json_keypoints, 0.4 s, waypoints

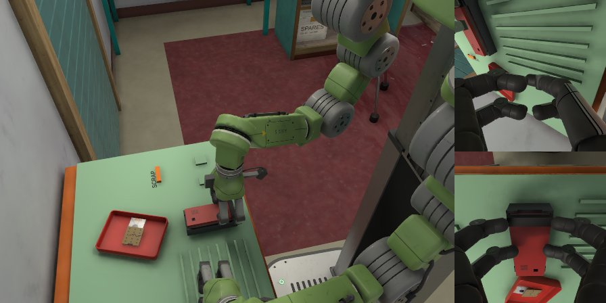R 359 -71 873, 9 1 -100, -7 100 1, 47, tips 18 -32 131, 18 31 131, -18 23 129, -18 -23 129. L 430 141 911, 20 -61 -77, 16 79 -59, 0, tips 0 0 147, 18 -11 108, -18 -11 109, -18 11 109. Base. Camera 434 463 1664, -11 -67 -73, -98 18 -2
{"right": {"points": [348.5, -72.8, 992.8, 361.7, -104.6, 873.1, 357.2, -37.8, 873.6], "thumb": [18.3, -31.6, 131.1], "index": [18.4, 31.4, 131.0], "middle": [-18.4, 23.0, 129.0], "ring": [-18.4, -22.8, 128.8]}, "left": {"points": [406.2, 213.8, 1003.6, 431.3, 148.5, 905.5, 428.1, 132.7, 917.3], "thumb": [0.0, 0.1, 147.0], "index": [18.4, -11.2, 108.0], "middle": [-18.4, -11.3, 108.6], "ring": [-18.4, 11.2, 108.5]}, "base": [0.0, 0.0, 0.000]}

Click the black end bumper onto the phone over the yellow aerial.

{"right": {"points": [349.2, -73.0, 995.6, 362.5, -107.7, 875.9, 357.5, -35.4, 876.3], "thumb": [18.2, -34.8, 136.0], "index": [18.4, 35.9, 137.4], "middle": [-18.4, 28.4, 129.2], "ring": [-18.4, -28.2, 129.0]}, "left": {"points": [406.9, 213.9, 1003.1, 432.0, 148.9, 904.9, 428.7, 132.6, 917.0], "thumb": [0.6, 0.5, 146.6], "index": [18.4, -11.1, 107.9], "middle": [-18.4, -11.4, 108.5], "ring": [-18.4, 11.3, 108.5]}, "base": [0.2, -0.2, 0.000]}
